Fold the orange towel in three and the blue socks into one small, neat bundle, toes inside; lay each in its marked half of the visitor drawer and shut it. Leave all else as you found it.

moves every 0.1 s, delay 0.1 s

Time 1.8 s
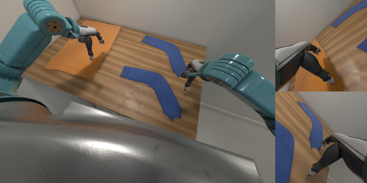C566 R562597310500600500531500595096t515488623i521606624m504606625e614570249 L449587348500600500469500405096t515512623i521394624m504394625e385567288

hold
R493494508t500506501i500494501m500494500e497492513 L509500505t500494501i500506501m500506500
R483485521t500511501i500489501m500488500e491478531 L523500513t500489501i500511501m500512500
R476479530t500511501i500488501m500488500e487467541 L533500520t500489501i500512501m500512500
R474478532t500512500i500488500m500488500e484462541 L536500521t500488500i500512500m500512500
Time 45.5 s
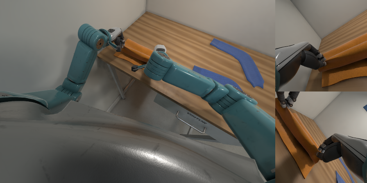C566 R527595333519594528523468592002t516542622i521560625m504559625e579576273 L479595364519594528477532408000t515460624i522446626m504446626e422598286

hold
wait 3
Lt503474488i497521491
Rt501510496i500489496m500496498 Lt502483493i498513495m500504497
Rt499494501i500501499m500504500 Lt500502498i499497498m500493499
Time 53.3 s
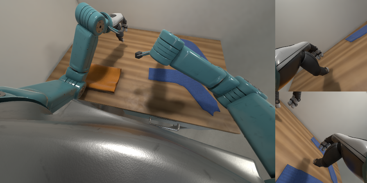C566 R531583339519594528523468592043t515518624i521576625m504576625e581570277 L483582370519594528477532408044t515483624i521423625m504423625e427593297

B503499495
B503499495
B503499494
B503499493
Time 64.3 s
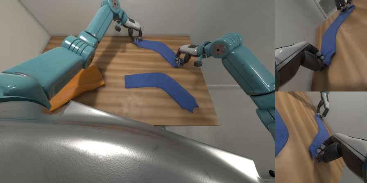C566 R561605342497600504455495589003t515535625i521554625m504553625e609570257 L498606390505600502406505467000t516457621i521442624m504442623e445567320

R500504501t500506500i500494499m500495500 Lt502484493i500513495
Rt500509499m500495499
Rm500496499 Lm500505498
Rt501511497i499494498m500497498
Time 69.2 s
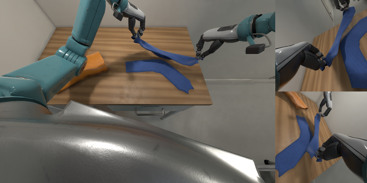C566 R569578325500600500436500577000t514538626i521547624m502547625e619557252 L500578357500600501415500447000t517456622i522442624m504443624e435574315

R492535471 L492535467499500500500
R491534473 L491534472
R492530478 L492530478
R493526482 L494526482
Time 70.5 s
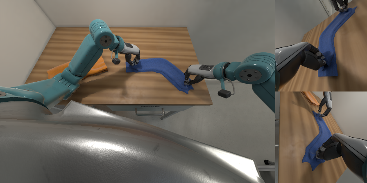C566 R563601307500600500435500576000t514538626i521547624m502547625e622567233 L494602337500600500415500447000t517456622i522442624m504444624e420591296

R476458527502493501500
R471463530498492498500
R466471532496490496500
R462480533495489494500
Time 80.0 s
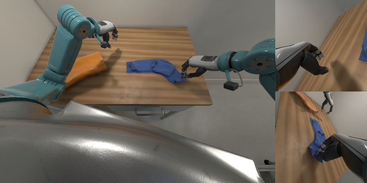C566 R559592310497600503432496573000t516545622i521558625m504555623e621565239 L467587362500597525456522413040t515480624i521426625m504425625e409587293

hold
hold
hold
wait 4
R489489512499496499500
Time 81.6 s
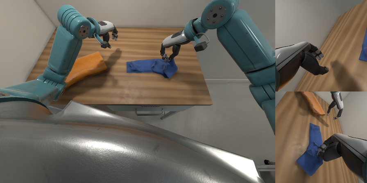C566 R537588331514599491418517554000t515546622i519558625m504555623e598559273 L467587362500597524456522413040t515480624i521426625m504425625e409587293

R483521511498496496500
R486521508499497498500
R488520506499497498500
R492513504
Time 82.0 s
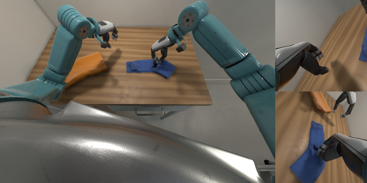C566 R529597336520597488416524548000t515546622i519558625m504555623e587559279 L467587362500597524456522413040t515480624i521426625m504425625e409587293

hold
hold
hold
hold
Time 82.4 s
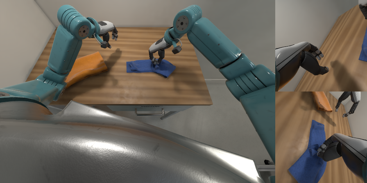C566 R528599337521597488415524547000t515546622i519558625m504555623e585560280 L467587362500597524456522413040t515480624i521426625m504425625e409587293

hold
Rt503518492
Rt502509496i501490496m500501500
Rt501492501i502502499m500508501
Rt501480502i501510500m500513502
Rt500478503i501512501m500513502
Ri500510501m500507501
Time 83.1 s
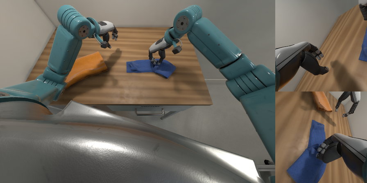C566 R528599337521597488415524547007t515539623i521560624m504562624e585560280 L467587362500597524456522413040t515480624i521426625m504425625e409587293

Rt500494500i500504500
Rt500499500
hold
hold
R501497499t500497500i500503500m500503500
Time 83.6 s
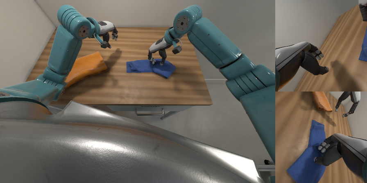C566 R528599337521597488415524547030t515524624i521570625m504569625e585560280 L467587362500597524456522413040t515480624i521426625m504425625e409587293

R506480497t500492500i500508500m500509500
R511465495501501501500t500491500i500509500m500510500
R513469493505505505500t500493500m500507500
R514483492508508510500
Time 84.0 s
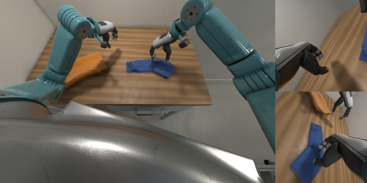C566 R531590335519598489416522549046t515517624i521578625m504578625e588557280 L467587362500597524456522413040t515480624i521426625m504425625e409587293

R516493491509510512500e534513474
R518495490510511512500
R518496490510511512500
R517496490510510513500
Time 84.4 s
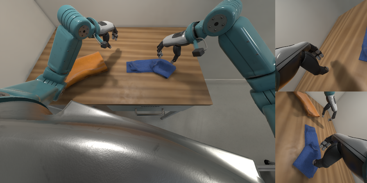C566 R537586332502600502422500563050t515515624i521579625m504580625e601561270 L467587362500597524456522413040t515480624i521426625m504425625e409587293

R516497491510510513500
R515499491509510512500
R515503491508509510500
R515507491507507508500
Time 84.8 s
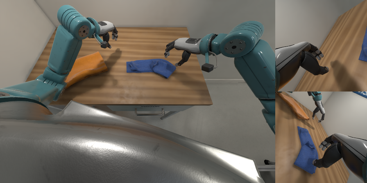C566 R543585328486597517434478572050t515515624i521579625m504580625e611569255 L467587362500597524456522413040t515480624i521426625m504425625e409587293

R510506494504504505500
hold
hold
hold
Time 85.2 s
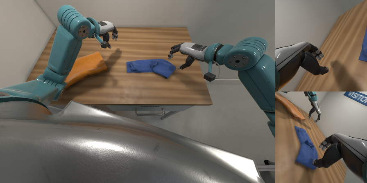C566 R547587326481595523439470574050t515515624i521579625m504580625e614572246 L467587362500597524456522413040t515480624i521426625m504425625e409587293

hold
R503511497
R505523495
R506528493 L500500500
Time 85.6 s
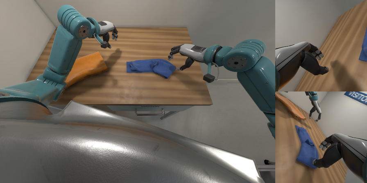C566 R547590326481596523439470574050t515515624i521579625m504580625e615572245 L467587362500597524456522413040t515480624i521426625m504425625e409587293

R505526494
R504521495
R502515497
R501512498
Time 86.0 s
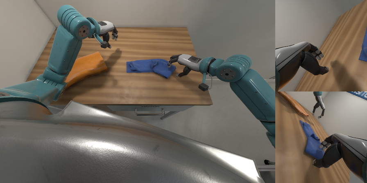C566 R549600323481596523439470574050t515515624i521579625m504580625e615576239 L467587362500597524456522413040t515480624i521426625m504425625e409587293

R501510500
R500506500
R500502500
hold
hold
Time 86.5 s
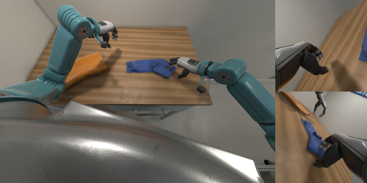C566 R549603323482596523439470574050t515515624i521579625m504580625e615577238 L467587362500597525456522413040t515480624i521426625m504425625e409587293

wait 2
R500502500
R499503500t501499500
hold
Rt500503500i500497500m500496500
Rt501505500m500498500
Rt501514498i500492499m500496499
R500503501t502523496i500486498m500493499
Rm500493499
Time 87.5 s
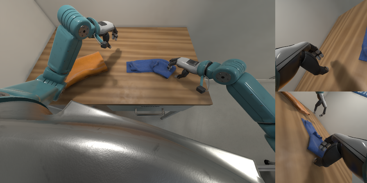C566 R549604323482596523439471574036t516524623i521573625m504576625e615577237 L467587362500597524456522413040t515480624i521426625m504425625e409587293

R499500502t501516496i500489498m500492499
R498501502t499489503i500505502m500501501
R497501503t498487504i500506502m500502501
R497502503t499496502i500501501m500499500
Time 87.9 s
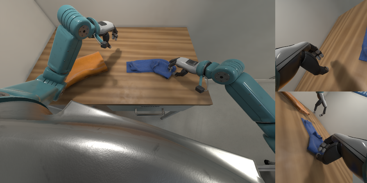C566 R549604324481596523439471574019t516534622i521566624m504570625e614577238 L467587362500597524456522413040t515480624i521426625m504425625e409587293

R498501503t501513497i500490498m500494499
R498502502t501515496
R498501503t502519493i499487496m500493498
R498501502t502515494i499489496m500493498
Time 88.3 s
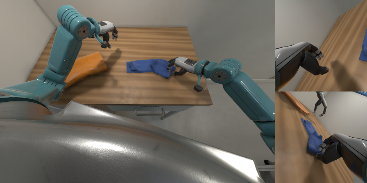C566 R548605325481596523439470574007t516541621i521560624m504566624e613578239 L467587362500597524456522413040t515480624i521426625m504425625e409587293

R498501502
R498502503i500489496m500496499
R498502503t502512495m500496499
R498502503t502513495i500488496
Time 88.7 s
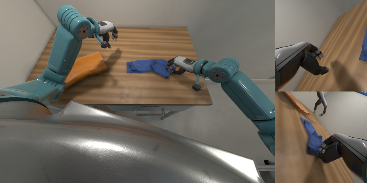C566 R547605326481596523439470574002t516544620i521559623m504561623e612578240 L467587362500597524456522413040t515480624i521426625m504425625e409587293

R498502503m500496499
R498502502i499487496m500495499
Rt501514495
R499503501t501514494
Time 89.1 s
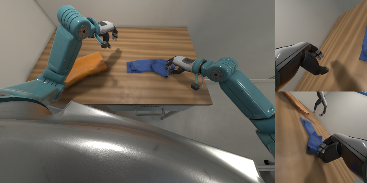C566 R546605327481595523439470574001t516543621i521559624m504560624e612579241 L467587362500597525456522413040t515480624i521426625m504425625e409587293

Rt501515494i499486495m500495499
Rt502516493
Rm501494498
R500504500i499485494
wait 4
R493482504499497499500
R486464508498493499500
